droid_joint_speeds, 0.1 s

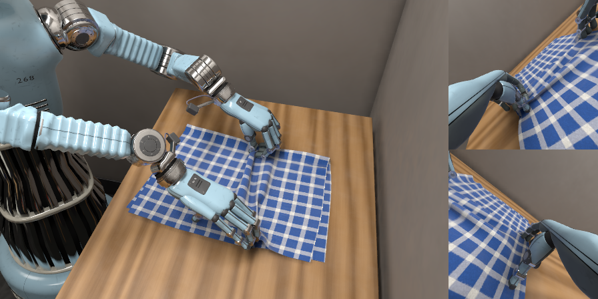R joints 113 5 -103 60 -119 34 -110, 631 292 17, 0 0 -100, 80 60 1, 108, tips 16 24 127, 25 154 128, 7 156 127, -11 155 122, -28 156 103. L joints -1 51 28 123 27 -81 41, 472 494 16, 0 0 -100, -82 -58 0, 0, tips 17 -75 126, 24 -92 127, 6 -92 126, -11 -90 123, -28 -93 106. Torso joints 234. Camera 1103 -14 752, -62 40 -67, 53 85 2

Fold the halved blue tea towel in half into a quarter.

[0.00, 0.03, 0.00, 0.07, -0.06, 0.02, 0.07, 0.00, -0.001, -0.024, -0.010, 0.000, 0.000, 0.000, 0.000, 0.000, 0.000, 0.000, 0.000, 0.000, 0.000, 0.000, 0.000, 0.00, 0.00, 0.00, 0.00, 0.00, 0.00, 0.00, 1.00, 0.000, 0.000, 0.000, 0.000, 0.000, 0.000, 0.000, 0.000, 0.000, 0.000, 0.000, 0.000, 0.000, 0.000, 0.000, 0.000]
